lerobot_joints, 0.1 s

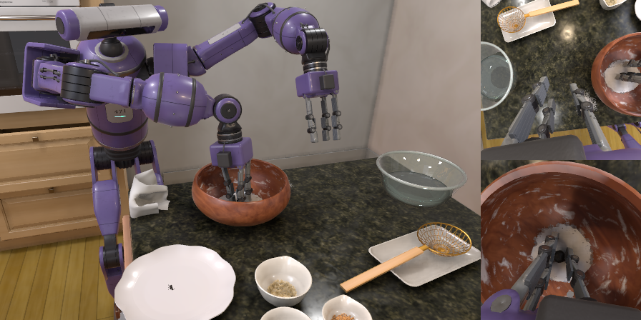R joints 130 16 -91 70 -86 72 -57, 585 260 955, 20 8 -98, -62 -76 -19, 22. L joints 46 122 -22 96 116 -60 7, 578 502 1114, 41 0 -91, 0 -100 0, 40. Torso joints 408. Camera 1385 -34 1493, -84 31 -44, 34 94 2
{"right_j1.pos": 130.3, "right_j2.pos": 15.6, "right_j3.pos": -91.1, "right_j4.pos": 70.2, "right_j5.pos": -85.9, "right_j6.pos": 71.8, "right_j7.pos": -57.2, "right_grip.pos": 17, "left_j1.pos": 46.3, "left_j2.pos": 122.5, "left_j3.pos": -22.4, "left_j4.pos": 95.5, "left_j5.pos": 116.2, "left_j6.pos": -59.9, "left_j7.pos": 7.1, "left_grip.pos": 31, "t1.pos": 407.5}

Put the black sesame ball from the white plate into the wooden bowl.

{"right_j1.pos": 130.2, "right_j2.pos": 15.6, "right_j3.pos": -91.1, "right_j4.pos": 70.2, "right_j5.pos": -85.9, "right_j6.pos": 71.8, "right_j7.pos": -57.2, "right_grip.pos": 39, "left_j1.pos": 46.3, "left_j2.pos": 122.5, "left_j3.pos": -22.4, "left_j4.pos": 95.5, "left_j5.pos": 116.2, "left_j6.pos": -59.9, "left_j7.pos": 7.1, "left_grip.pos": 31, "t1.pos": 407.5}
